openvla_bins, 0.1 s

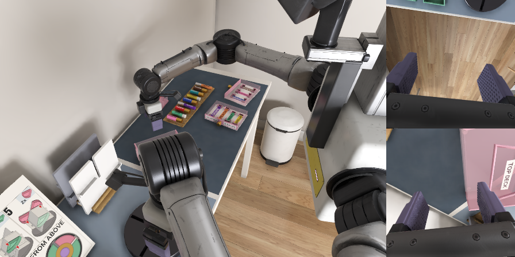R -152 -33 1060, 2 73 69, 45 61 -65, 76. L -33 173 502, 0 73 69, 47 -61 64, 94. Base. Camera 834, -1 -73 -68

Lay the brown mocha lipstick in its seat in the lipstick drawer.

133 117 132 129 116 114 98 128 128 128 128 128 128 255 128 128 128
